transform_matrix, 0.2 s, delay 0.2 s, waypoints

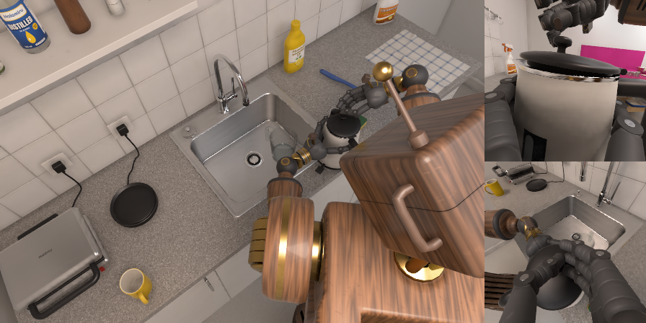R 664 66 1163, -11 80 -58, 99 14 0, 0, tips 0 -8 145, 23 1 146, 0 5 148, -23 2 146. L 638 66 1060, 63 -77 12, -77 -64 0, 119, tips 0 68 146, 23 -65 147, 0 -69 147, -23 -76 145. Camera -159 215 2133, 51 15 -85, 15 -99 -8
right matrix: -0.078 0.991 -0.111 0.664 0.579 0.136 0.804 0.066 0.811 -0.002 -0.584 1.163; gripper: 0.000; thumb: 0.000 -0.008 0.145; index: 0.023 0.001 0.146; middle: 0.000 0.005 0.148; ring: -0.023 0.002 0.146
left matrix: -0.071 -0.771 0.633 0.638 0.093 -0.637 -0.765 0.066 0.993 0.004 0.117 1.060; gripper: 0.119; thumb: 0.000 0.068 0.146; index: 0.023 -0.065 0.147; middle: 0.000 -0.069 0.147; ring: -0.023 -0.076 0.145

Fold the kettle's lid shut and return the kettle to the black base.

right matrix: -0.077 0.991 -0.111 0.664 0.580 0.135 0.804 0.067 0.811 -0.003 -0.585 1.152; thumb: 0.000 -0.006 0.143; index: 0.023 0.001 0.145; middle: 0.000 0.001 0.146; ring: -0.023 0.001 0.145
left matrix: -0.076 -0.767 0.637 0.637 0.090 -0.642 -0.762 0.068 0.993 0.000 0.118 1.060; gripper: 0.106; thumb: 0.000 0.035 0.150; index: 0.023 -0.040 0.150; middle: 0.000 -0.045 0.152; ring: -0.023 -0.070 0.147
